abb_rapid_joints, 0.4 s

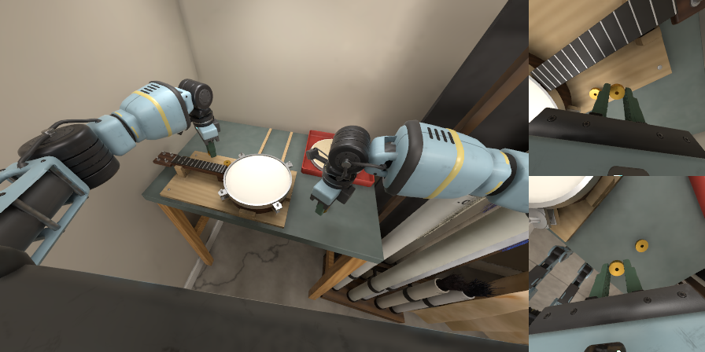R joints 107 32 -95 106 -96 84 -158, 457 -113 61, 0 0 -100, 80 -60 0, 24. L joints 101 27 -80 52 80 -89 -26, 644 272 57, -1 0 -100, 77 64 -1, 24. Torso joints 452. Base. Camera 164 11 502, 65 9 -75, 14 -99 0
T_ROB_R: MoveAbsJ [106.8,31.5,-94.5,105.8,-95.6,84.3,-158.1], vmax, fine, tool0;
T_ROB_R: g_MoveTo 24.2;
T_ROB_L: MoveAbsJ [100.9,26.6,-79.8,52.3,79.5,-89.3,-25.5], vmax, fine, tool0;
T_ROB_L: g_MoveTo 24.3;
Set_torso [451.7];
Set_base [0.0,0.0,0.0];

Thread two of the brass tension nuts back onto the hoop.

T_ROB_R: MoveAbsJ [110.1,23.3,-92.7,101.7,-91.6,86.9,-160.5], vmax, fine, tool0;
T_ROB_R: g_MoveTo 15.4;
T_ROB_L: MoveAbsJ [102.7,23.7,-75.7,52.8,77.4,-94.5,28.1], vmax, fine, tool0;
T_ROB_L: g_MoveTo 14.5;
